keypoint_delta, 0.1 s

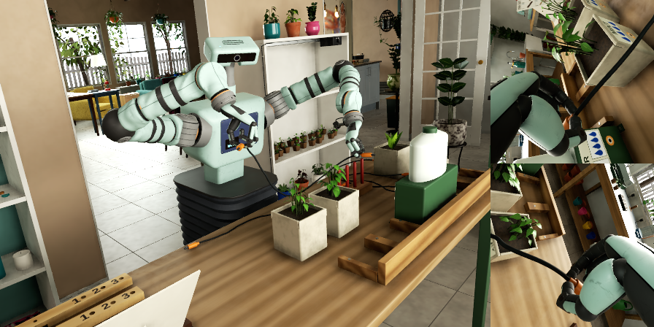R -29 247 952, -14 98 -14, 93 8 -37, 0, tips 14 28 91, 16 43 92, 6 38 53. L 340 372 1192, 38 89 -24, 51 1 86, 0, tips 14 -31 90, 16 -46 92, 5 -38 54. Base. Camera 564, -3 29 96, 100 9 0

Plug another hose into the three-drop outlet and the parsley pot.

R506502498500500500500500500t501506498i501495497m500500500 L506503498499501501499501501t501495498i501504497m500501500 B506508497
